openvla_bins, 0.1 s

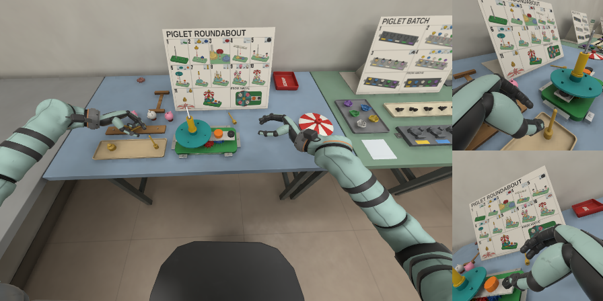R 114 -75 505, -92 3 39, 20 -82 53, 34, tips 13 16 105, 20 63 106, 6 63 106. L -303 -70 565, 69 61 39, -39 77 -51, 12, tips 13 -22 105, 13 -57 105, 6 -37 62. Base. Head 1 46. Camera 518, 0 -54 -84

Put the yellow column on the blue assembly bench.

128 128 128 128 128 128 108 128 128 128 128 128 128 128 128 128 128 128 126 128 124 129 39 128 128 128 128 128 128 128 128 128 128 128 128 128 128
